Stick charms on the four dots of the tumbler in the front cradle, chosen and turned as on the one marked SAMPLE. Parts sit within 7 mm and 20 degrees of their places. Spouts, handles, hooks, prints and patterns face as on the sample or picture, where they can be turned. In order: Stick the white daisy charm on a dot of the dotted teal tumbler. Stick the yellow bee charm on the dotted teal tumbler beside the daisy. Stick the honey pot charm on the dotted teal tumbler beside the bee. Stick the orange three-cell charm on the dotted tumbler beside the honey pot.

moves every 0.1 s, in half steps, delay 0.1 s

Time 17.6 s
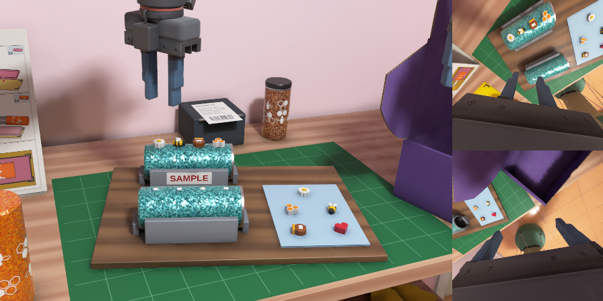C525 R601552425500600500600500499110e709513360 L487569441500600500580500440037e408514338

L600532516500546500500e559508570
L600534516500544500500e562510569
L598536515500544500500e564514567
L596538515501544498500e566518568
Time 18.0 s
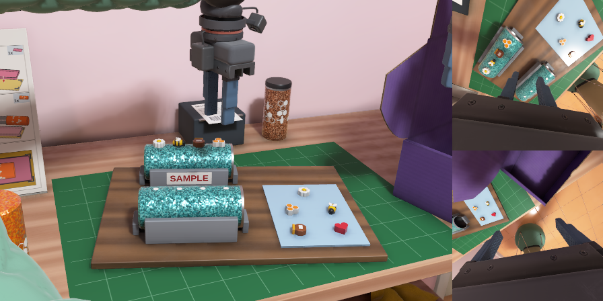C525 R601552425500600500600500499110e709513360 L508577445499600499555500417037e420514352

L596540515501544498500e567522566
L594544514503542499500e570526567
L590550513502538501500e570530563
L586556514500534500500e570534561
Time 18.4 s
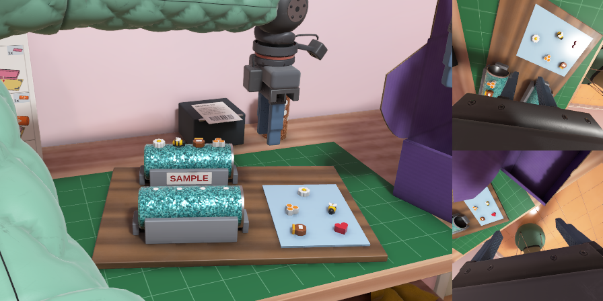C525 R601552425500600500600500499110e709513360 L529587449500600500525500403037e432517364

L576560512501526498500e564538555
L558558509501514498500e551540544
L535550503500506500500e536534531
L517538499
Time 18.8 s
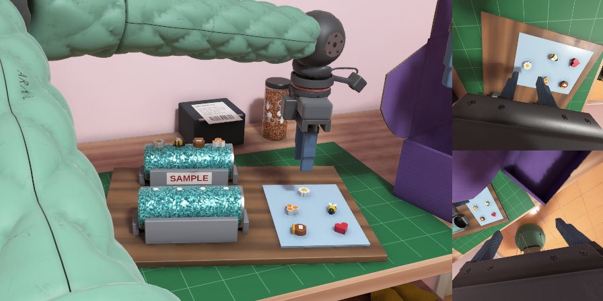C525 R602553425500600500600500499110e709513360 L544600451500600499509499400037e444523374

L504518499
L499506497503500499500
hold
L499498497500500500500
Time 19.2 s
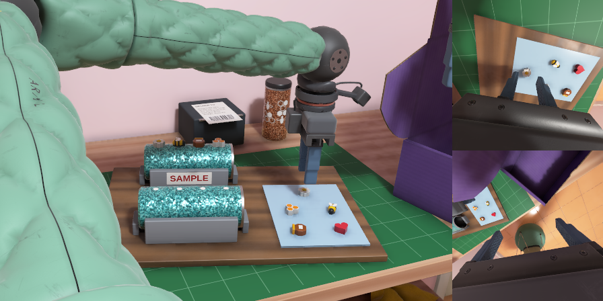C525 R602552425500600500600500499110e709513360 L545605451500600500508500400037e446525376

hold
L498506499
L496518501
L496526501500498500500
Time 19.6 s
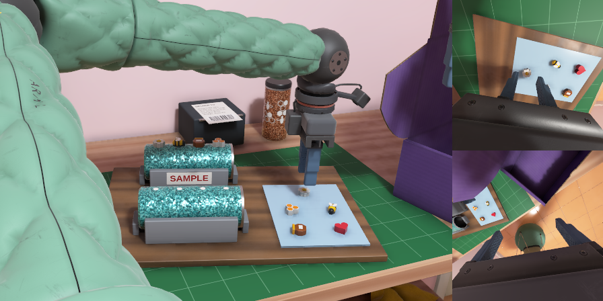C525 R602552425500600500600500499110e709513360 L545606452500600500508500400037e446526376

L498526499
L498524499
L499516497e511514510
L499508497
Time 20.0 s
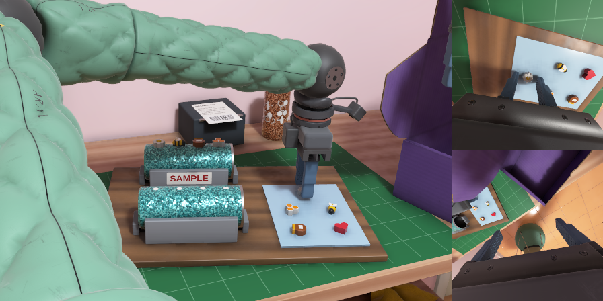C525 R602552425500600500600500499110e709513360 L545612452500600500509500400037e446529377

L501500498
hold
L499498497500500500463
hold
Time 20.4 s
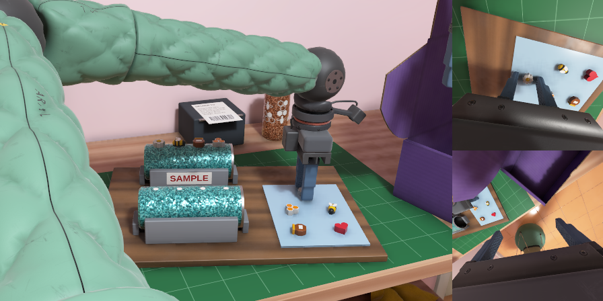C525 R602552425500600500600500499110e709513360 L545613452500600500509500400037e446529377

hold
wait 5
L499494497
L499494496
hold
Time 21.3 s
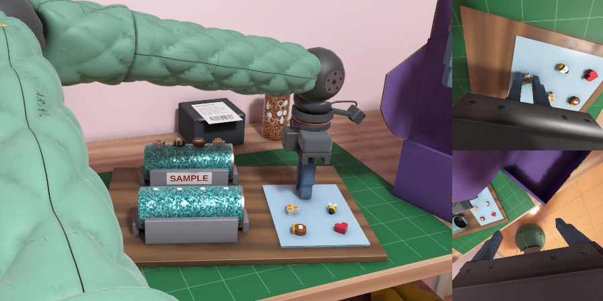C525 R602552425500600500600500499110e709513360 L545613452500600500509500400020e446529377

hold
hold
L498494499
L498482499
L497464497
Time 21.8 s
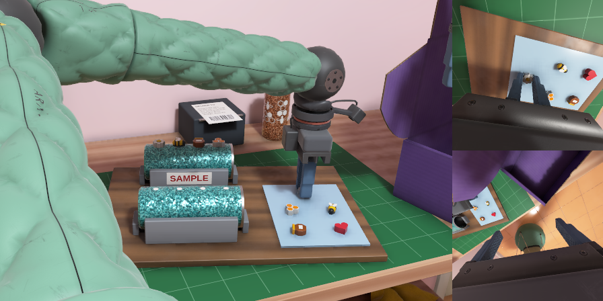C525 R602552425500600500600500499110e709513360 L545613452500600500509500400020e446529377

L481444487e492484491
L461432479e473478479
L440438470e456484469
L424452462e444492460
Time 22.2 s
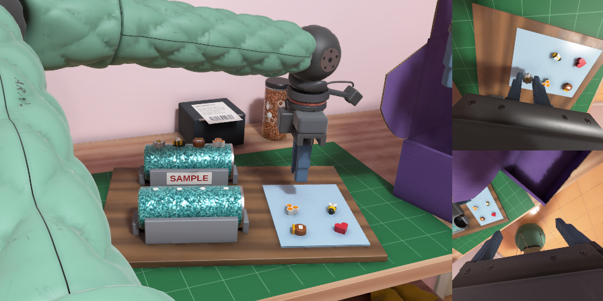C525 R602552425500600500600500499110e709513360 L540602449500600500509500400022e441524372

L414462459e435498453
L413468457e436504452
L413476457e437508450
L411480456e437512448
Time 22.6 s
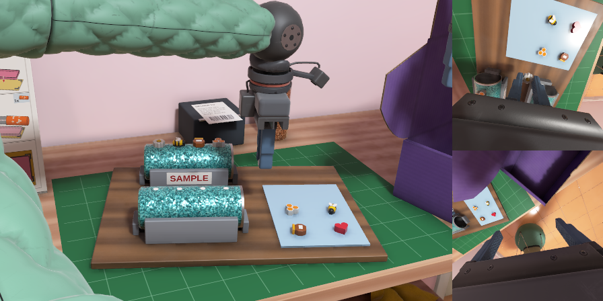C525 R601552425500600500600500499110e709513360 L523594441500600500509500400020e426521361

L409482456e438512444
L411486456e441514443
L413490457e445518444
L414496455e445522442
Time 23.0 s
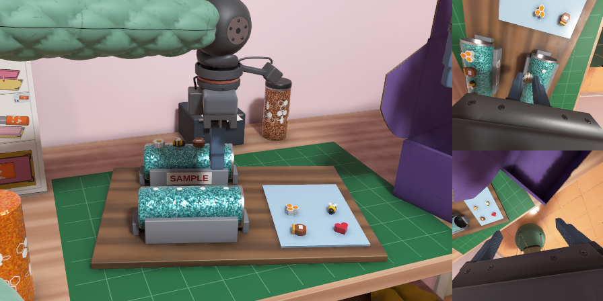C525 R601552425500600500600500499110e709514360 L503591432500600500509500400020e410523346

L425500460e456522450
L439502469e465520459
L459508478
L477510486
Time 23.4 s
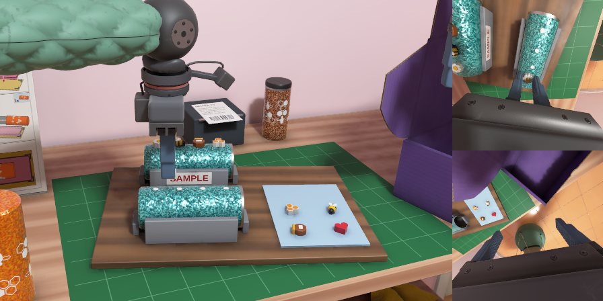C525 R601552425500600500600500499110e709514360 L487591424500600500509500400020e398527332

L492506493
hold
hold
L501496498
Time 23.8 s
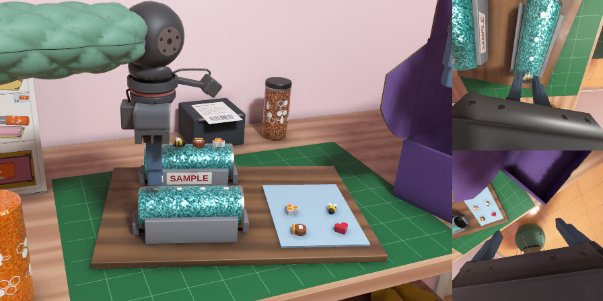C525 R601552425500600500600500499110e709514360 L483593422500600500509500400020e396529329

L501498498
L501502498
L499508497
L499510497
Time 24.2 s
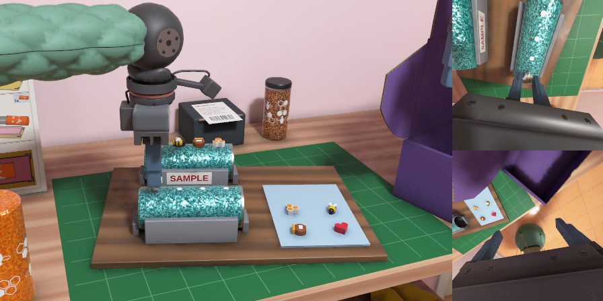C525 R601552425500600500600500499110e709513360 L482594422500600500509500400020e396529329

L501508498
L503506499
L503504499
hold
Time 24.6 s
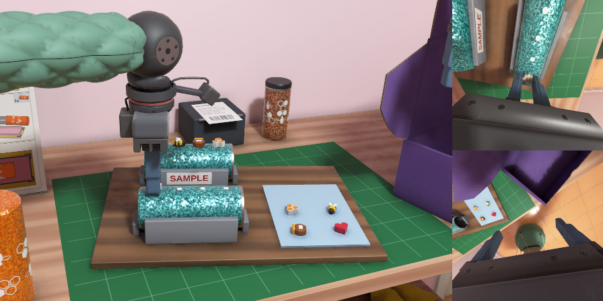C525 R601552425500600500600500499110e709513360 L482596422500600500509500400020e396531329

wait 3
L501500496
L501502496
hold
hold
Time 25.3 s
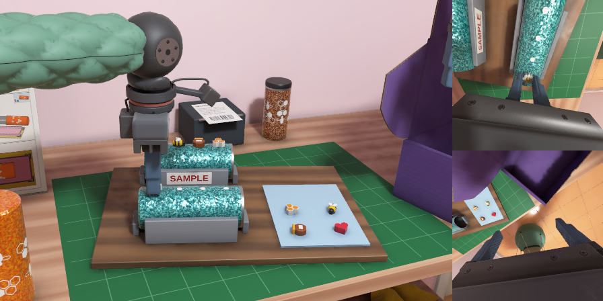C525 R601552425500600500600500499110e709513360 L482596422500600500509500400020e396531329

L503500499500500500516
L503498499
hold
hold
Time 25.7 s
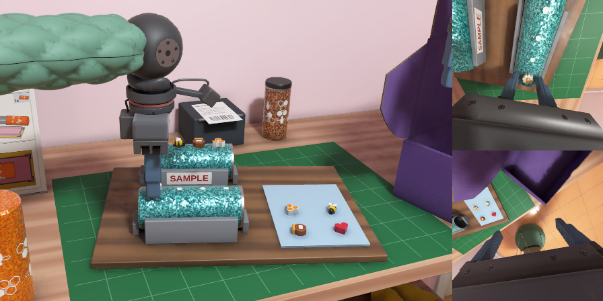C525 R601552425500600500600500499110e709514360 L482597422500600500509500400036e396531329

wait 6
L503496497
hold
L503496499
hold
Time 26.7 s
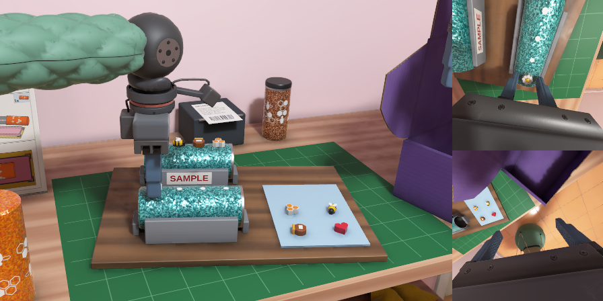C525 R601552425500600500600500499110e709513360 L482597422500600500509500400036e396531329

hold
L503480499500498500500
L509464499500496500500e513484513
L532460504500488500500e526474530
L559466511500478500492e541472549
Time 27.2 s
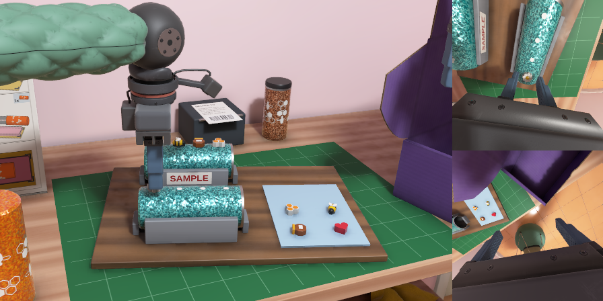C525 R601552425500600500600500499110e709514360 L484592422500600500512500401036e397529330

L585480515500466500500e554472566
L599492518500456500500e566474576
L605500520500452500500e571476578
L603506519500450500500e576480577
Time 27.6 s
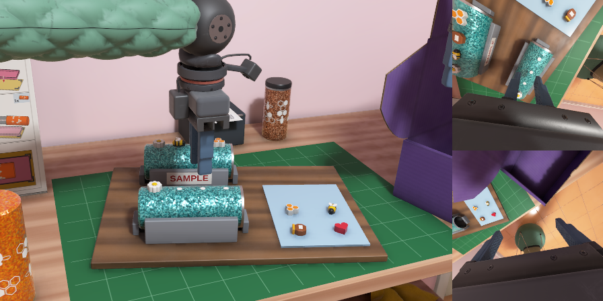C525 R601552425500600500600500499110e709513360 L500589426500600500534500406028e406522341

L603510519500450500500e580482577
L601514519500450500500e581486573
L603518519500450500500e586490572
L603520521502450501500e586496570
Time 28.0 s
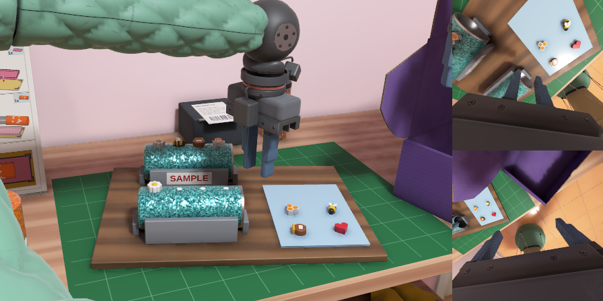C525 R601552425500600500600500499110e709513360 L525592431500600499570500429028e422517355

L601524520503452499500e589498567
L595528519501456498500e589504563
L585530515501466498500e581512556
L570530512500478500500e570518548
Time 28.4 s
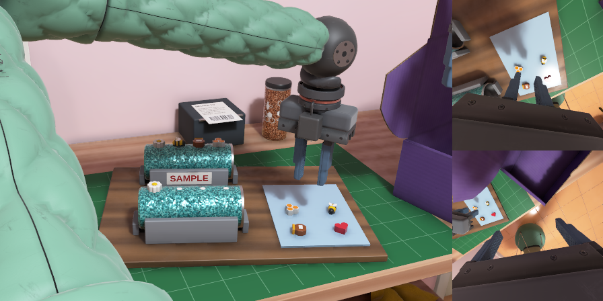C525 R602552425500600500600500499110e709513360 L547599436500600499590500457028e440515368

L544526508e546522534
L525522502e532522525
L508510501503500499500e515514513
hold
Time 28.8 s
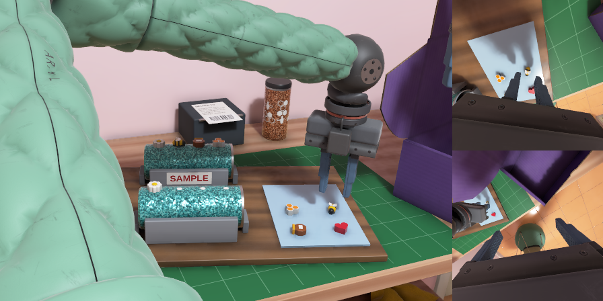C525 R602552425500600500600500499110e709513360 L555605438500600499593500463028e450516375

hold
hold
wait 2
L497498497
L494498498
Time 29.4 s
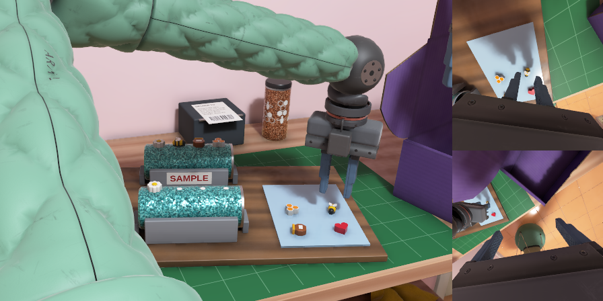C525 R602552425500600500600500499110e709513360 L555605438500600500593500463028e450516375

hold
hold
hold
L499510497500496500500
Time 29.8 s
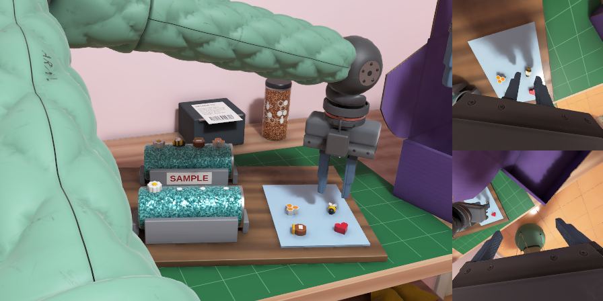C525 R602552425500600500600500499110e709513360 L555605438500600500593500463028e450517375

L499522497500494500500
L499526497500494500500
L497526497
L497520497500498500500
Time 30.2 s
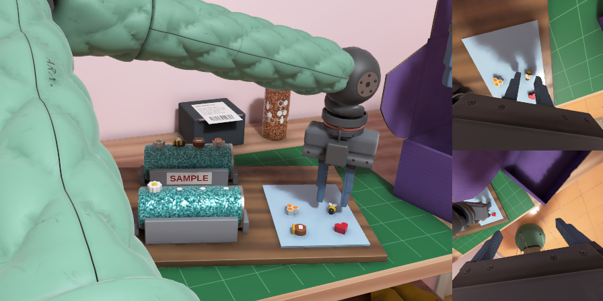C525 R602552425500600500600500499110e709513360 L555610438500600500594500467028e450519375

L499512497
L501504498
hold
hold
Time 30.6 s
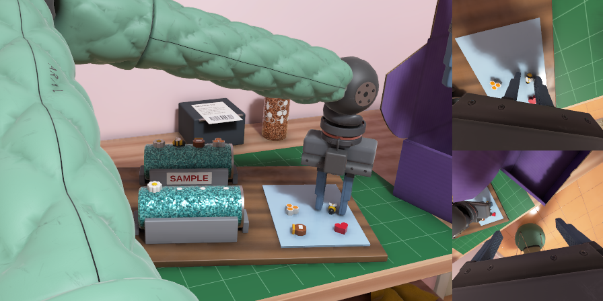C525 R602552425500600500600500499110e709513360 L555613438500600500595500467028e450521376

L499498497500500500471
hold
hold
hold
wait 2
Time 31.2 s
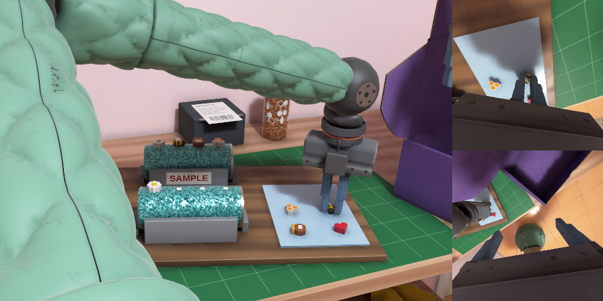C525 R602552425500600500600500499110e709513360 L555613438500600500595500467011e450521376

hold
hold
L499484497e508498502
L497468497500498500500
L489452496500488500500
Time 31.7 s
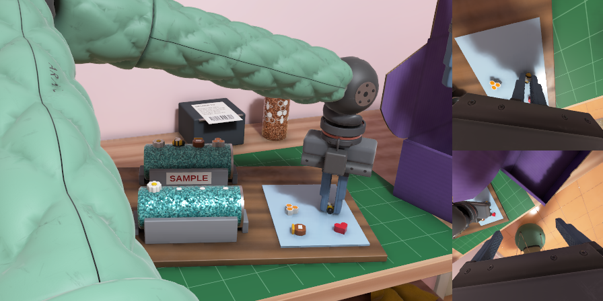C525 R602553425500600500600500499110e709513360 L554612438500600500595500467011e450520376

L475442492500476500500
L454442487500456500500e471474474
L436450483500436500500e459474465
L424458481500426500500e454478462
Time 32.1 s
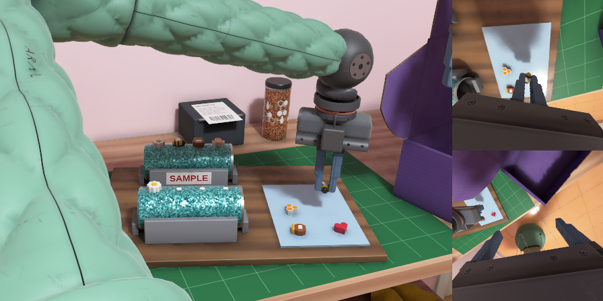C525 R602552425500600500600500499110e709513360 L549601436500600500599500487011e445513371

L418466479500420500500e451478457
L420474480500420500500e453482457
L418476479500418500500e453486457
L418480479500418500500e455490458
